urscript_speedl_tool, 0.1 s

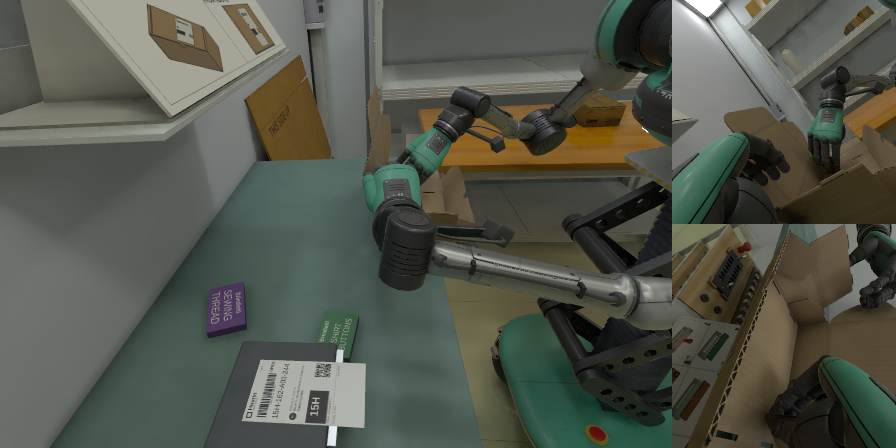R 132 376 722, -50 83 25, -46 -1 -89, 0, tips 12 39 124, 22 52 126, 5 50 124, -12 50 119, -27 48 109. L 82 291 503, 4 72 69, -2 69 -72, 52, tips 15 -13 124, 21 -80 125, 4 -80 125, -13 -81 121, -26 -82 109. Base. Camera 1201, -4 54 84, 100 7 0

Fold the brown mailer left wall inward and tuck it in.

speedl(in_tool([0.000, 0.000, 0.000, 0.00, 0.00, 0.00]), a=5) # right
rq_move(255) # right
set_thumb([0.000, 0.000, 0.000]) # right
set_index([0.000, 0.000, 0.000]) # right
set_middle([0.000, 0.000, 0.000]) # right
set_ring([0.000, 0.000, 0.000]) # right
set_little([0.000, 0.000, 0.000]) # right
speedl(in_tool([-0.001, -0.006, 0.005, 0.00, 0.00, 0.00]), a=5) # left
rq_move(121) # left
set_thumb([0.000, 0.000, 0.000]) # left
set_index([0.000, 0.000, 0.000]) # left
set_middle([0.000, 0.000, 0.000]) # left
set_ring([0.000, 0.000, 0.000]) # left
set_little([-0.004, -0.010, 0.003]) # left
set_base([0.000, 0.000, 0.00])
